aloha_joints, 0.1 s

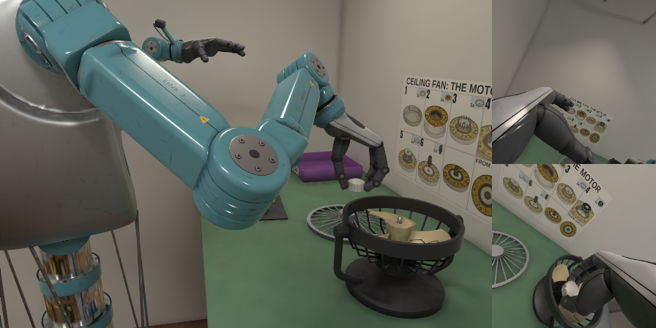R joints 33 48 -26 116 23 -101 66, 480 -362 194, 0 0 -100, 79 -61 0, 25, tips 15 27 124, 23 67 125, 6 67 125. L joints 29 30 -8 130 62 -57 66, 460 97 431, 10 -96 -26, -98 -5 -19, 96, tips 15 12 123, 21 -106 124, 4 -106 125. Torso joints 387. Base. Camera -30 -788 431, 51 81 -30, 84 -54 -2
[0.513, 0.518, -0.132, 2.262, 1.086, -0.999, 1.156, 1.00, 0.015, 0.012, 0.123, 0.021, -0.106, 0.124, 0.004, -0.106, 0.125, 0.570, 0.836, -0.448, 2.016, 0.398, -1.756, 1.145, 0.26, 0.015, 0.027, 0.124, 0.023, 0.067, 0.125, 0.006, 0.067, 0.125, 0.387, 0.000, 0.000, 0.000]

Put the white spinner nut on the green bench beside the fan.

[0.514, 0.517, -0.132, 2.262, 1.086, -0.999, 1.156, 1.00, 0.015, 0.012, 0.123, 0.021, -0.106, 0.124, 0.004, -0.106, 0.125, 0.554, 0.830, -0.472, 2.121, 0.428, -1.750, 1.093, 0.10, 0.015, 0.037, 0.122, 0.023, 0.064, 0.125, 0.007, 0.059, 0.123, 0.387, 0.000, 0.000, 0.000]
